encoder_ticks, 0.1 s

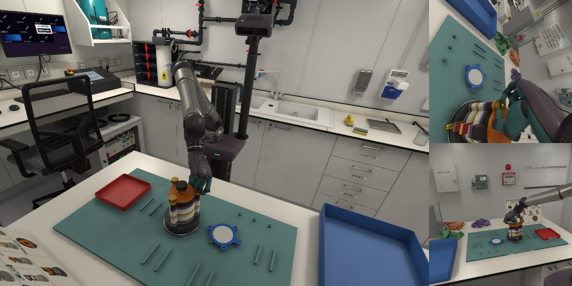R joints 24 34 58 93 -34 29 -25, 597 201 165, 29 -17 -94, 49 87 0, 10, tips 18 29 107, 17 64 109, 6 45 62, -10 43 56, -22 42 51. Torso joints 696. Base. Camera 1087 473 661, -81 -35 -47, -43 90 6
2327,2431,2708,3103,1660,2382,1763,10,18,29,107,17,64,109,6,45,62,-10,43,56,-22,42,51,696,0,0,2048

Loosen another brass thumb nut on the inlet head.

2402,2527,2827,3071,1678,2443,1577,0,20,54,93,24,37,88,6,44,63,-10,43,56,-21,42,51,696,0,0,2048
